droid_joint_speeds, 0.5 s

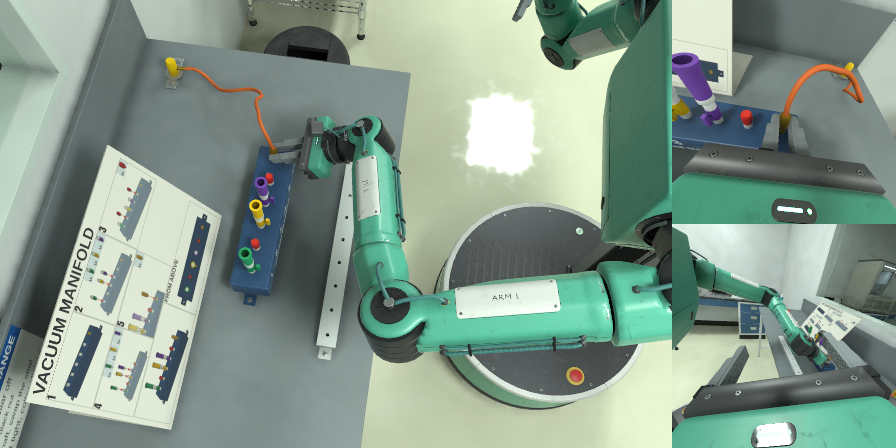R joints 8 24 33 139 -66 88 -45, 368 -246 335, 28 96 -7, 91 -24 34, 110. L joints 76 14 -102 91 12 -75 -81, 715 -16 79, 88 1 -48, 1 -100 0, 14. Torso joints 620. Base. Camera 505 548 1217, 6 -36 -93, -99 -16 0

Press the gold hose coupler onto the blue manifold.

[0.01, 0.00, -0.01, -0.01, -0.01, 0.00, 0.00, 0.00, -0.03, -0.01, -0.01, -0.05, -0.03, 0.04, 0.01, 1.00, -0.002, 0.000, 0.000, 0.000]
